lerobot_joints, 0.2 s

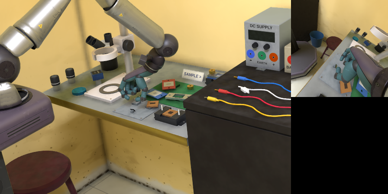R joints 11 61 -14 79 40 80 -138, 479 -74 39, -24 1 -97, -15 99 5, 13, tips 17 27 107, 17 67 108, 6 44 74, -10 40 66, -21 39 59. Torso joints 668. Camera -593 -1151 742, 66 63 -41, 64 -76 -13
{"j1.pos": 11.4, "j2.pos": 60.9, "j3.pos": -14.4, "j4.pos": 79.1, "j5.pos": 40.1, "j6.pos": 80.1, "j7.pos": -138.0, "grip.pos": 14, "thumb_x.pos": 16.9, "thumb_y.pos": 27.1, "thumb_z.pos": 106.8, "index_x.pos": 17.2, "index_y.pos": 66.8, "index_z.pos": 107.8, "middle_x.pos": 6.2, "middle_y.pos": 43.6, "middle_z.pos": 74.3, "ring_x.pos": -9.7, "ring_y.pos": 39.8, "ring_z.pos": 65.7, "little_x.pos": -21.4, "little_y.pos": 39.0, "little_z.pos": 59.3, "t1.pos": 667.8}

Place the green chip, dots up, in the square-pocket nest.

{"j1.pos": 10.8, "j2.pos": 63.9, "j3.pos": -13.4, "j4.pos": 77.7, "j5.pos": 39.2, "j6.pos": 79.5, "j7.pos": -139.1, "grip.pos": 14, "thumb_x.pos": 16.8, "thumb_y.pos": 27.1, "thumb_z.pos": 106.4, "index_x.pos": 16.8, "index_y.pos": 66.8, "index_z.pos": 107.8, "middle_x.pos": 6.2, "middle_y.pos": 43.6, "middle_z.pos": 74.7, "ring_x.pos": -9.5, "ring_y.pos": 39.9, "ring_z.pos": 65.5, "little_x.pos": -20.8, "little_y.pos": 38.9, "little_z.pos": 58.6, "t1.pos": 667.9}
